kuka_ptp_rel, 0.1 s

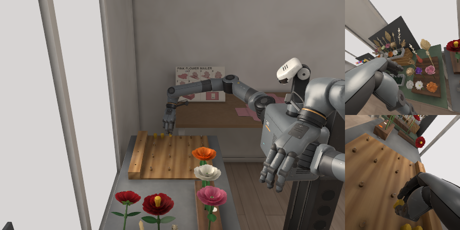R joints 68 87 -79 71 141 -70 -83, 555 -474 87, 0 -1 -100, 35 94 -1, 14, tips 17 30 124, 25 60 125, 6 60 124, -13 40 59. L joints 106 136 -58 103 -84 107 -155, 300 478 472, 0 0 -100, -82 -58 -1, 96, tips 17 13 122, 29 -106 123, 6 -107 125, -18 -107 121. Torso joints 584. Base. Camera 594 1067 910, -3 -91 -42, -100 4 -1

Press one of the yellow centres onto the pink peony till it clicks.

R: PTP_REL {A1 0.73, A2 2.59, A3 0.47, A4 6.47, A5 -1.00, A6 2.97, A7 4.21}
R: GRIP(0.0)
R: SET_index({index_x -0.1, index_y -1.4, index_z -0.7})
L: PTP_REL {A1 0.01, A2 0.00, A3 0.05, A4 0.03, A5 0.01, A6 0.04, A7 0.03}
